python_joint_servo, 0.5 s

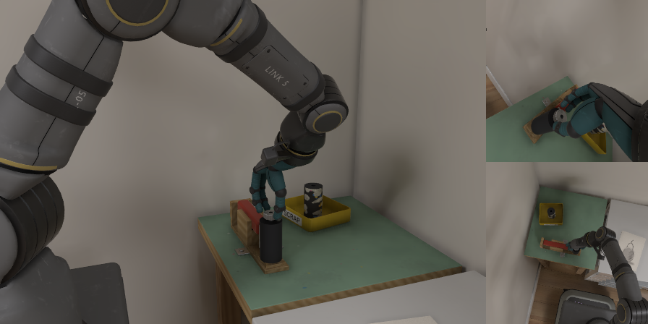R joints 22 27 39 103 25 56 -102, 422 178 102, 0 0 -100, -20 98 0, 29, tips 12 19 104, 20 60 105, 5 60 105. Torso joints 570. Base. Camera 166 -474 388, 30 91 -28, 95 -31 -2
arm.servo_j([0.384, 0.469, 0.685, 1.804, 0.437, 0.979, -1.782])
arm.gripper.move(0.029)
arm.move_thumb(0.012, 0.019, 0.104)
arm.move_index(0.020, 0.060, 0.105)
arm.move_middle(0.005, 0.060, 0.105)
torso.move(0.570)
base.move(0.000, 0.000, 0.000)

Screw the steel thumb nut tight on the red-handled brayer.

arm.servo_j([0.216, 0.749, 0.710, 1.420, 0.090, 1.461, -2.124])
arm.gripper.move(0.028)
arm.move_index(0.020, 0.059, 0.105)
